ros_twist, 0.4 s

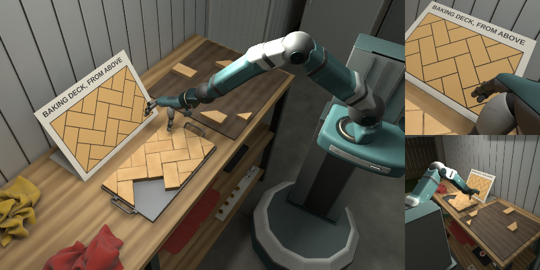R 325 -674 79, 36 -25 -90, -2 -97 26, 91, tips 15 -6 124, 21 99 126, 4 99 125. Base. Camera 1092 -78 1114, -58 -30 -76, -49 87 3

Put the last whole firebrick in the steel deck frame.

twist: {linear: {x: -0.260, y: -0.058, z: 0.001}, angular: {x: 0.07, y: -0.29, z: -0.57}}
gripper: {position: 0.090}
thumb: {thumb_x: 0.000, thumb_y: 0.000, thumb_z: 0.000}
index: {index_x: 0.000, index_y: 0.000, index_z: 0.000}
middle: {middle_x: 0.000, middle_y: 0.000, middle_z: 0.000}
cmd_vel: {linear: {x: 0.000, y: 0.000}, angular: {z: 0.000}}
